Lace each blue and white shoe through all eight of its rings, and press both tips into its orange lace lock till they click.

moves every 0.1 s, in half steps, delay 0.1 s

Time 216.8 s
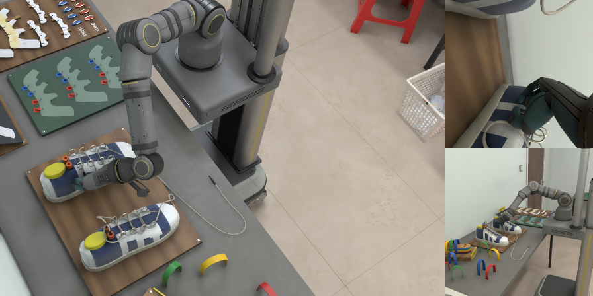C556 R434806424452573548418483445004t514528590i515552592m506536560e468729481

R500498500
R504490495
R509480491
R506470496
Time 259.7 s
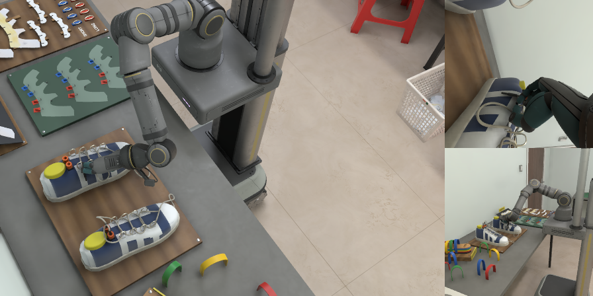C556 R438800431442572538421463451000t514531590i515549591m506537562e464726486

Rt500503500i500496500
Rt500499500i500499500
Rt501502498i501498498
Rt501504497i501495497m500500497
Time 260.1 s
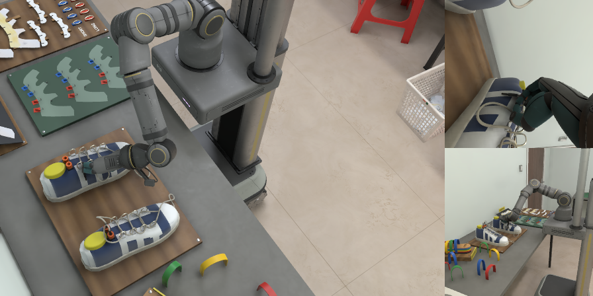C556 R438800431442572538421463451000t514532591i516546592m506537562e464726486

Rt501506496i501494496
R499500502501500498500i501495497
R502504496504500495500t501506497i501495497m500500497
R507510490508498493500
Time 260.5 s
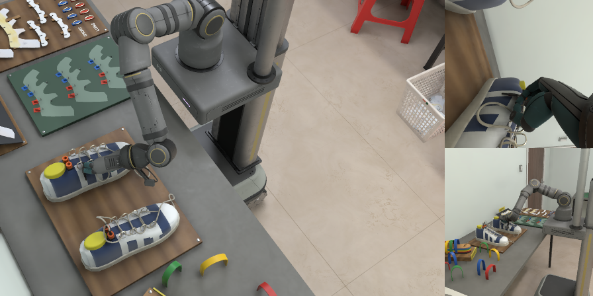C556 R438800431443572539421464451000t515533589i516545591m506537559e464726486

R509516486511496490500m500500497
R508520488514496489500m500500497
R503522493514496489500
R501522494511498490500t500504499i501496498
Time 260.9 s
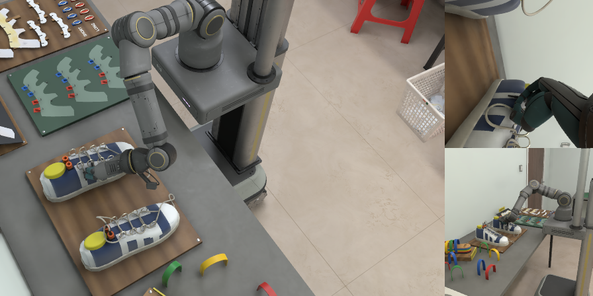C556 R440803429446573543420472447000t515534589i516545591m506537555e465728485

R499516497507498494500t500501500i500499500m500500501
Rt500499500i500501500
Rt501498500
Ri500502499
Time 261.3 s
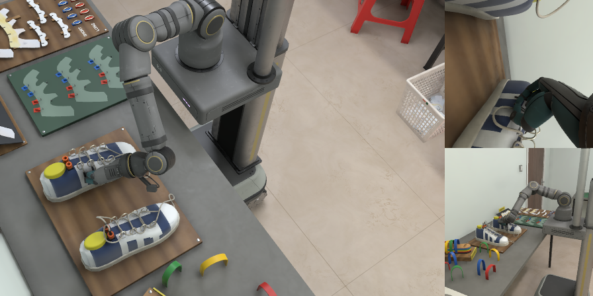C556 R440806428448572546420476445000t515533590i516545591m506537556e465730484

Rt500497500i499503500
Rt500496500i499505500m500500503
Ri499505501m500500505
Rt500497501
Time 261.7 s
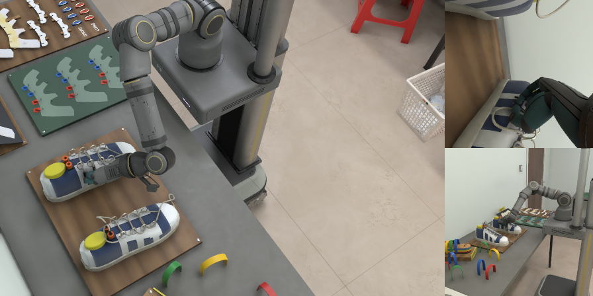C556 R440806428448572545420476445001t515530590i515549591m506537557e465730484

Rm499500504
R500496500
R506488496
R510478493
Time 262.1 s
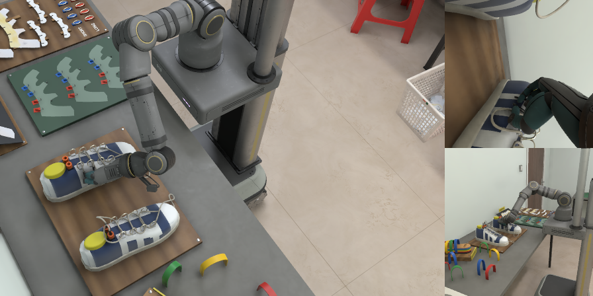C556 R440805428448572545420476445004t515528590i515552591m505537562e465730484

R505468503
R497464512
R493472514
hold
